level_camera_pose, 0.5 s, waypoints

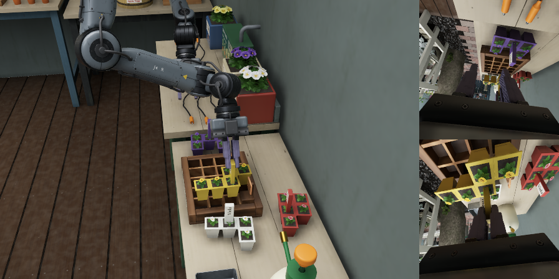R 59 692 803, 9 81 -58, 99 0 15, 11. L -75 691 1155, 5 74 -67, 100 0 7, 44. Camera 1669, 0 61 80, 100 0 0
R515673451509581442599500515011 L481673539505574433600500507044

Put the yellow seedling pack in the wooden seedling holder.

R515677451508582443599500514011
